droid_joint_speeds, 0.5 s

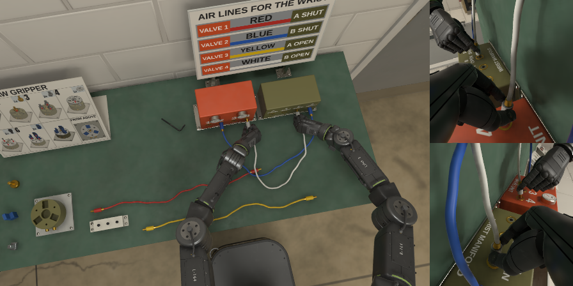R joints 52 38 -69 51 -38 28 26, 695 -252 58, 84 -1 -54, 1 100 0, 1, tips 14 31 104, 13 51 106, 6 38 52, -8 36 46, -18 35 43. L joints 58 5 -82 46 60 -7 -66, 692 -53 51, 84 0 -54, 1 100 1, 3, tips 15 -29 105, 14 -51 106, 6 -38 53, -8 -37 47, -18 -35 43. Torso joints 849. Base. Camera 369 141 1263, 23 -4 -97, -19 -98 0

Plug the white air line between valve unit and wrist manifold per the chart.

[0.00, 0.00, 0.00, 0.00, 0.00, 0.00, 0.00, 1.00, 0.000, 0.000, 0.000, 0.000, 0.000, 0.000, 0.000, 0.000, 0.000, 0.000, 0.000, 0.000, 0.000, 0.000, 0.000, 0.05, 0.01, -0.09, 0.00, 0.13, 0.03, -0.01, 1.00, 0.000, 0.000, 0.000, 0.000, 0.000, 0.000, 0.000, 0.000, 0.000, 0.000, 0.000, 0.000, 0.000, 0.000, 0.000, 0.000, 0.000, 0.000, 0.000]
